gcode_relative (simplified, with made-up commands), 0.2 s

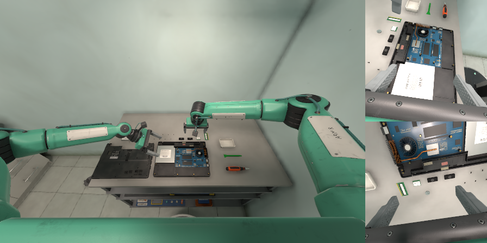R 618 -76 173, 20 0 -98, 0 100 0, 110. L 524 140 158, 0 -75 -66, -100 0 0, 110. Base. Head 0 46. Camera 137 1 759, 69 0 -72, 0 -100 0

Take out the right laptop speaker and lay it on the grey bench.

M2
